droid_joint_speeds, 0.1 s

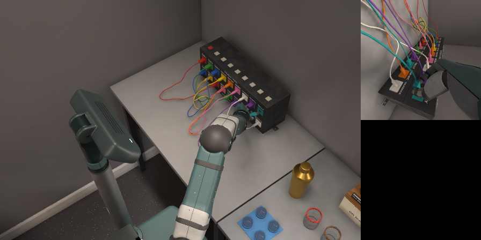R joints -35 49 90 -17 -62, 671 393 137, 74 -14 -66, 18 98 0, 7, tips 15 32 125, 15 62 126, 7 45 62. Torso joints 697. Base. Camera -132 -382 1497, 30 54 -78, 83 -55 -6

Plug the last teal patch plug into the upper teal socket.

[0.02, 0.03, -0.11, 0.08, -0.01, 1.00, 0.000, 0.000, 0.000, 0.000, 0.000, 0.000, 0.000, 0.000, 0.000, 0.000, 0.000, 0.000, 0.00]
